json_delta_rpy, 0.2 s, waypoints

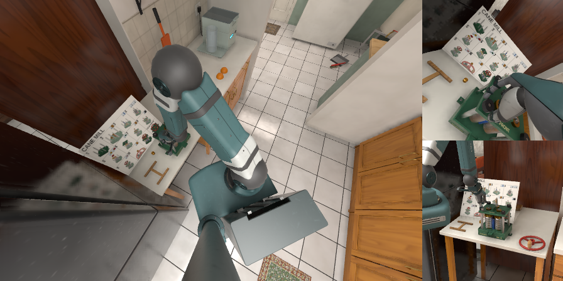R 416 255 185, 6 -4 -100, 77 64 2, 8, tips -1 31 124, 32 62 125, 7 45 69. Base. Camera -2 151 929, 41 -15 -90, -35 -94 0

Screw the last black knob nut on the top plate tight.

{"arm": {"position": {"x": -0.2, "y": -0.1, "z": 0.6}, "rotation": {"roll": -0.4, "pitch": 0.2, "yaw": 0.5}, "grip": 0.00, "thumb": {"thumb_x": 9.9, "thumb_y": 13.1, "thumb_z": -1.4}, "index": {"index_x": -6.3, "index_y": -12.6, "index_z": -3.5}, "middle": {"middle_x": 0.0, "middle_y": 0.0, "middle_z": -0.8}}, "base": {"forward": -1.0, "left": 0.0, "turn_left": 0.0}}
